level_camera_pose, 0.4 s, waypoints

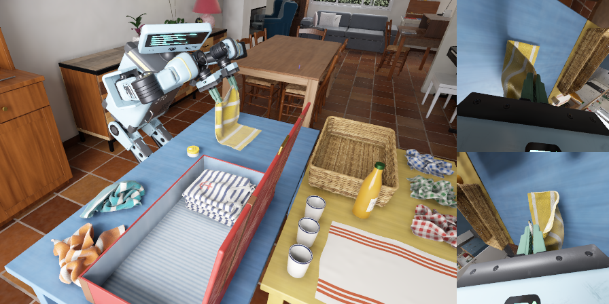R -24 523 1267, 51 85 -17, -76 53 38, 4. L 59 522 1440, 45 84 -30, 77 -54 -35, 3. Base. Camera 740, 2 54 84, 100 -4 0
R494631567551585483424553538004 L515630610545584470577446465003 B500500500

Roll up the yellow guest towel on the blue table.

R492633568550585483424553538000 L513633611545584470577446464000
